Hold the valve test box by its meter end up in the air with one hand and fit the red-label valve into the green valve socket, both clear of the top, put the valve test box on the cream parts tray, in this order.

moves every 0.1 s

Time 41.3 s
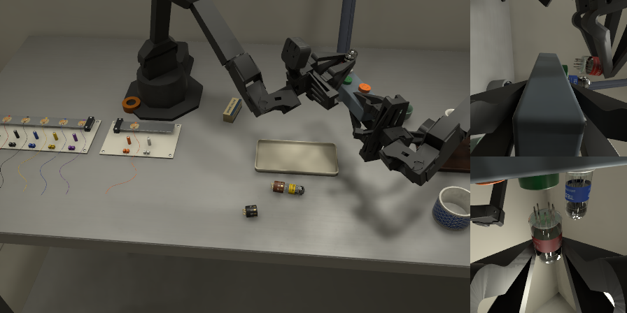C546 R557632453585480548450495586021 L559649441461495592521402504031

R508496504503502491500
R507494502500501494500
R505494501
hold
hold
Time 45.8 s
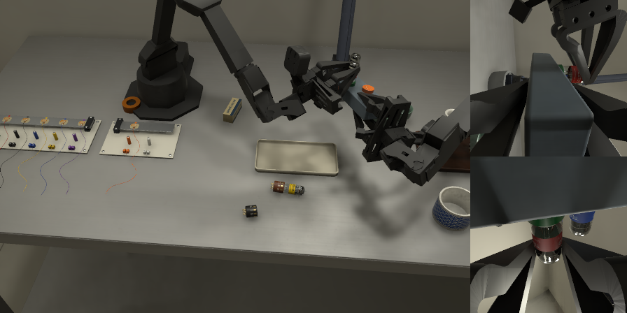C546 R561638456586477545455507589021 L562650442466498594519402504033

R500509494500503507500 L503463508501504510500
R497501495501502503500 L500468505500502508500
R496492497503501500500 L499474503499500507500
R496485499503500498500 L499479501499499505500
R496480501504499497500 L498483499498498504500
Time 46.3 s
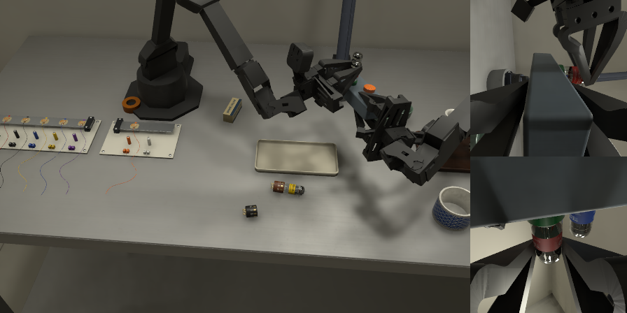C546 R562638456588479544456504590021 L562650442467497594519402504033

R497479501 L499484498
L499483498
R498482502 L500482499
R498484502499500497500 L501480499499499505500
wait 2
R498484502499500497516
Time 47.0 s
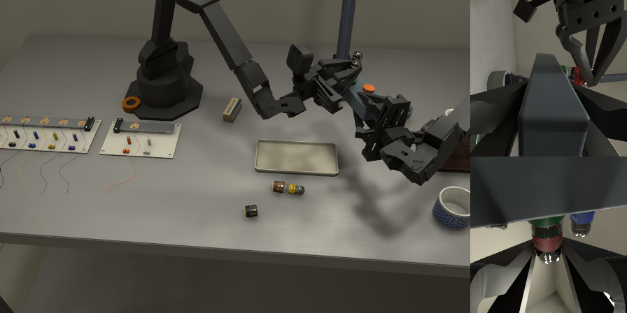C546 R562638456588479543456501590021 L562650442466497594519402504032

hold
hold
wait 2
R494487501498500497500
R489488499497499497529
R480490494497499498500 L500480499499498505500
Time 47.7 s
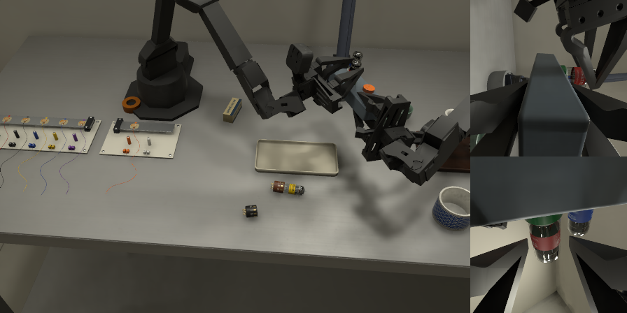C546 R561638456587478544455501590039 L562650442466497594519402504032

R472490487497500500500 L499480499499496505500
R466486483496501505500 L494483500500492505500
R464481483495501511500 L489485502501487504500
R466475485492502515500 L483487502501482503500
R470472487490503519500 L478489502502479502500
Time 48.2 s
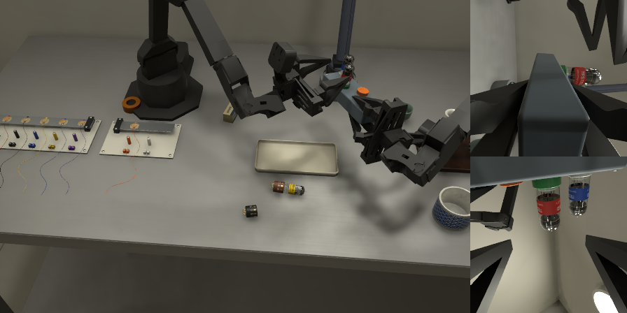C546 R550636450589490544455498589066 L559653442456496590517402504032

R473474491489504521500 L475489502502477502500
R477477492489505522500 L474487503502476502500
R480481494489506521500 L474484503502475502500
R481486495489507521500 L475481502502475501500
R483489496490508521500 L476480500502475501500
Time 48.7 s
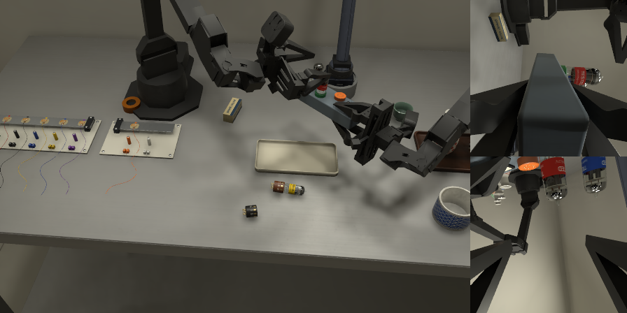C546 R541633448589523539462491592066 L549658442429496570511401505032

R484491497490508521500 L477480498501475500500
R484494495490509521500 L479479497501475500500
R484498495490510521500 L482479496501475499500
R485502495490511520500 L485479496501475498500
R485506495491511520500 L488479495501475497500
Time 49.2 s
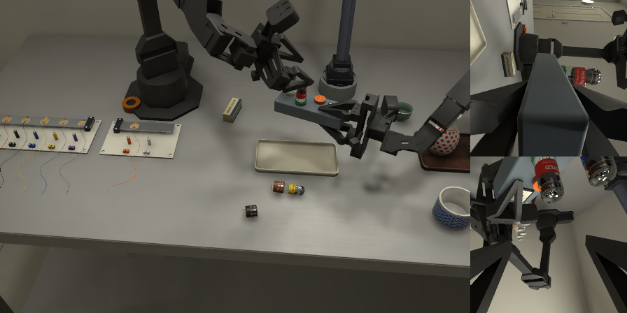C546 R534636447580554525478488597066 L542661441410501543501400504032

R485510495491511520500 L491479495501476497500
R484515495492511520500 L494480494502477496500
R484518495492511520500 L497481494502478495500
R485518494492511518500 L500482495501480495500
R488514494493509514500 L502480497501484497500
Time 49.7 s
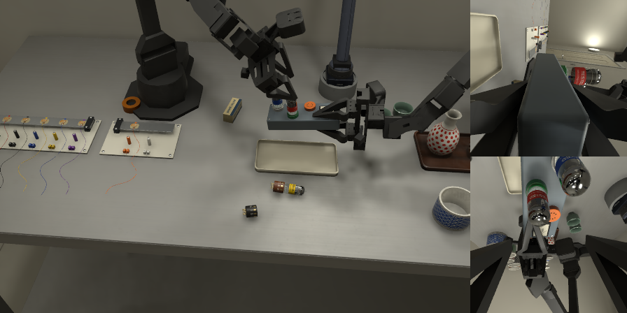C546 R527645444563577509497491600066 L540664438402513513487401500032

R491508495494506510500 L503479498500488499500
R495502497495503505500
hold
hold
hold
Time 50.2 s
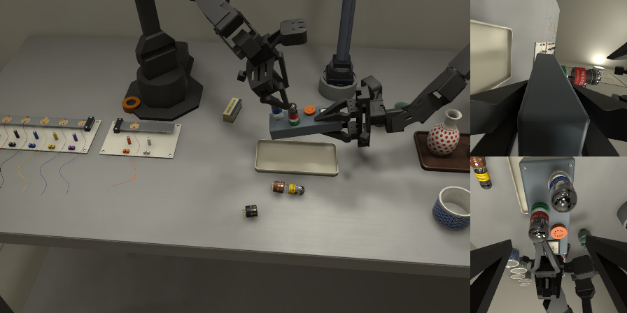C546 R525649442555583502503495600066 L541666438402519503481402497032

R502501502499501500500 L497473501
R503510502 L496474501
R506522504
R509531506500500500500 L496474500499501506500
R510531506500499500500
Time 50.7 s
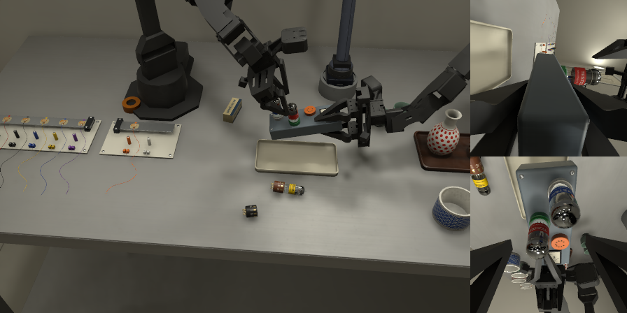C546 R525654442554584501504496600066 L541666437402519503481402497032

R509525506 L495474500
R507515504
L495474499
hold
hold
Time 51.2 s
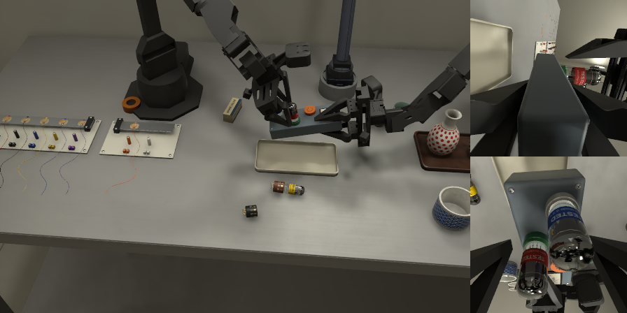C546 R527663444554584502504495600066 L541666438402519504480402497032

R504499501
R505501502
R507504502500499498500 L495474500
R509508502
R512511502
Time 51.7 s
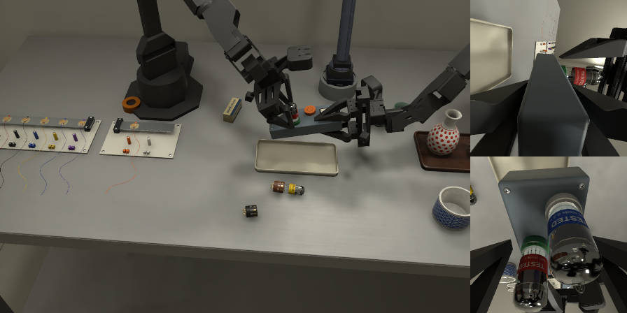C546 R529665444554584502504495600066 L541666438402519504480402497032

R513513502
R512511502
R510508501
hold
hold
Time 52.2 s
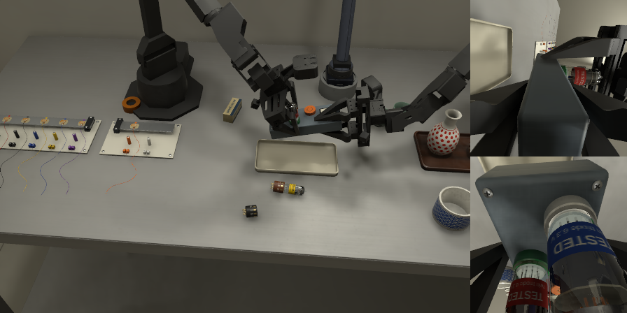C546 R532669444554584503504495600066 L541666438402519504481402497032

hold
R503497501499499499460
R503496501499499499460
R503496501499499499460
R503496501499499499490
R503496501499499499490
R503496501499499499490
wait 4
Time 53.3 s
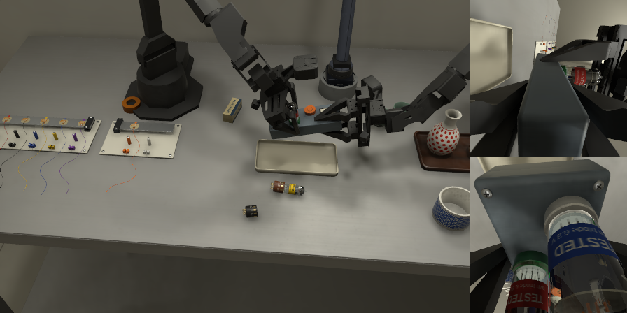C546 R532670444554584503504495600058 L541666438402519504481402497032

L495474500499501506521
hold
hold
L496476499
hold
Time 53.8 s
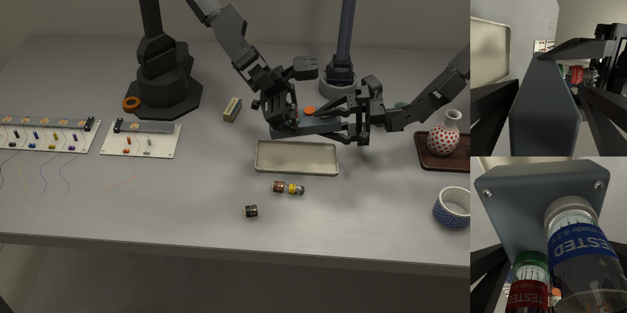C546 R532670444554584503503494600058 L541665438402519504481402497053

hold
L499478498498500505500
L504481497497500504500
L513482496497499503500
L524481495
R503496501499500499500 L533478493
R501498500499501500500 L540474491498499503500
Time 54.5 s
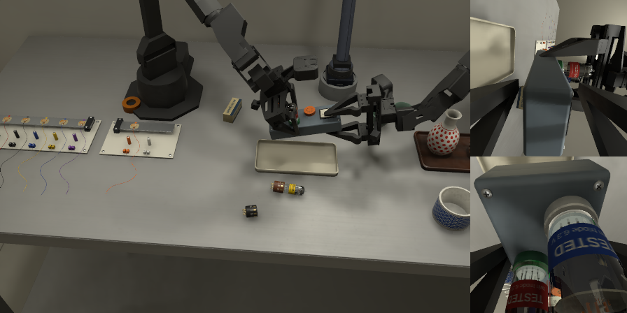C546 R532670444554584503503495600058 L548664438402519504481402497053

R500500497498502503500 L541472489
R500502493497502506500 L537471487498499503500
R500507489495502510500 L529473487
R503512487494502512500 L520476489499499503500
R504516487493502511500 L512482491
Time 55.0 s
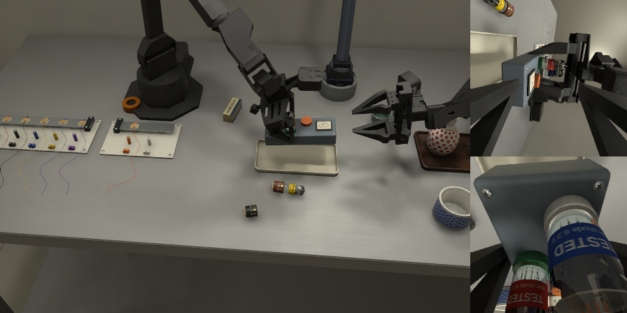C546 R529677442541591500508497600058 L560659433402519502481402498053

R506516489494501509500 L505487493500499503500
R507510491495500505500 L501490495
R508502493 L500490496
R508495494
hold
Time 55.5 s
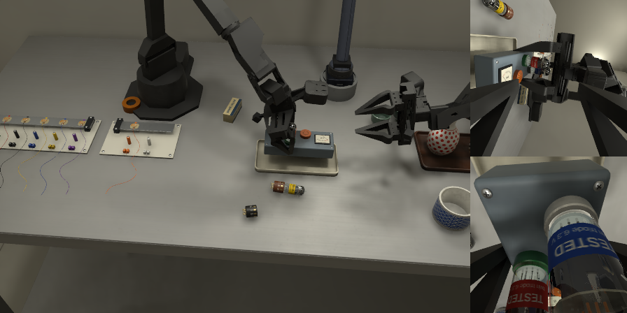C546 R529683441533594497508500600058 L561659432402518502481402498053

hold
R506496498498500498500
R504503500499499498500
R504510501
R503516502
R503515501
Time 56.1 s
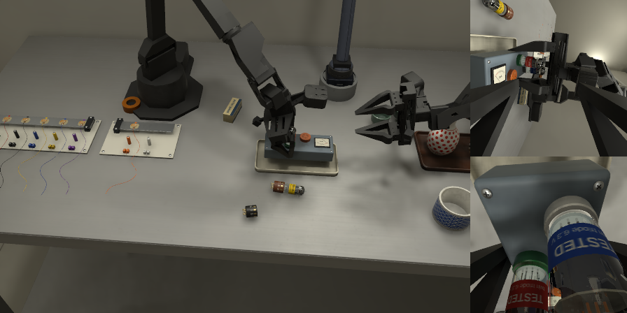C546 R529687441533594497507500600058 L561659432402518502481402498053

R503512501499499499500
R503507501
hold
R503499501
R503499501500500499500
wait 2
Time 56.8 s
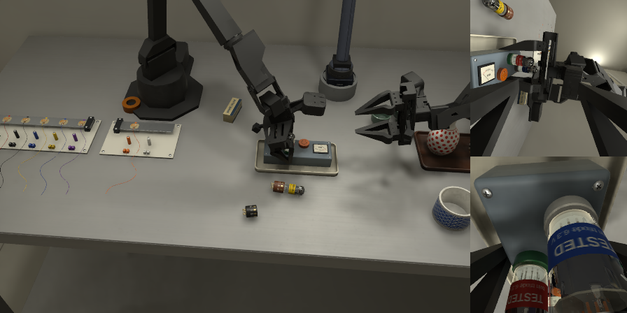C546 R529691442533594498507500600058 L561659432402518502481402498053

R502499501500499499510
hold
hold
hold
R501493499499501499500
R499486498498501499500
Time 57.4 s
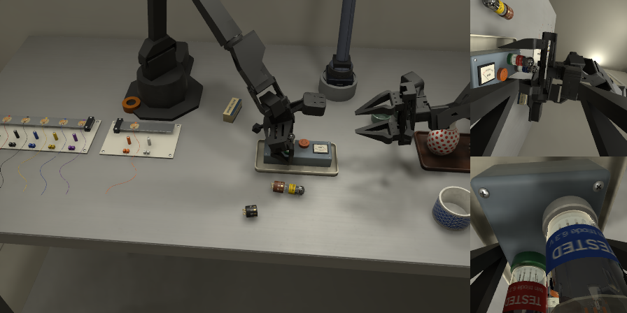C546 R529691442533594498507500600066 L561659432402518502481402498053

R496475496498502498500
R495459494497501497500
R491448493
R486440493496502497500
R484436493
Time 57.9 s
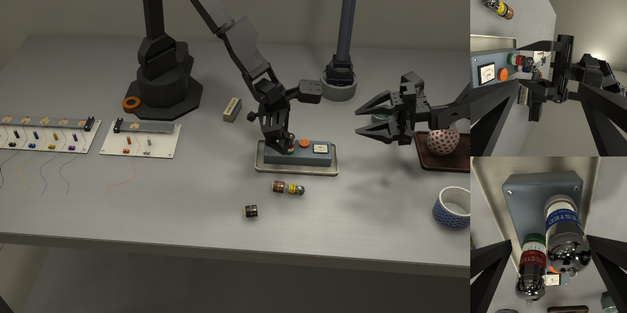C546 R526683442532595498507500600066 L561659432402518502481402498053

R484435495
R486441496
R489450496
R493462496
hold
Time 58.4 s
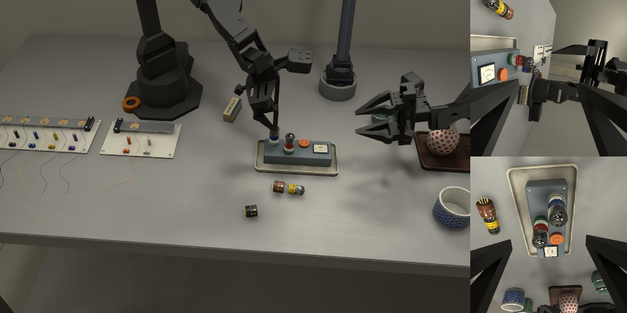C546 R519664442533594497508501600066 L561659432402518502481402498053

hold
hold
hold
hold
hold
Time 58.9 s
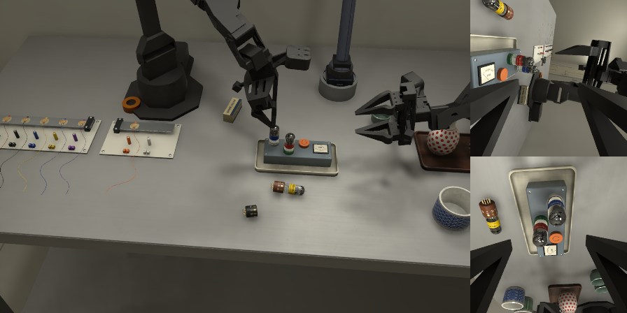C546 R518663443532595497508501600066 L561659432402518502481402498053

hold
hold
hold
hold
hold
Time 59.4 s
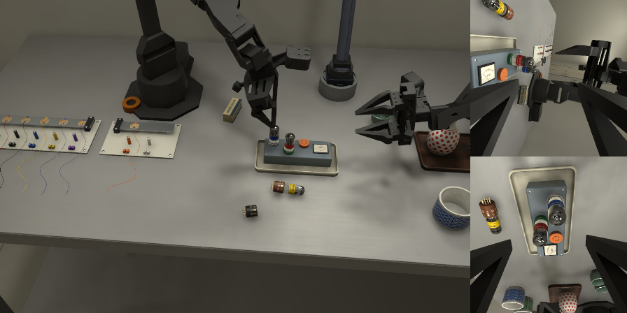C546 R518663443532595497508501600066 L561659432402518502481402498053

done
